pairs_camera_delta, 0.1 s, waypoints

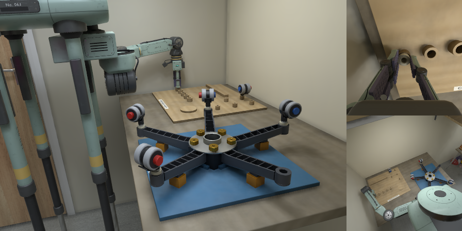R 27 -189 1552, 6 93 35, 7 35 -93, 23. Base. Camera 419, -6 -94 -35

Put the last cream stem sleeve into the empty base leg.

position x=+0 y=-27 z=-20 rotation rx=-0.4 ry=+0.5 rz=+0.2 grip=-23 | base forward=+0 left=+0 turn_left=+0.0
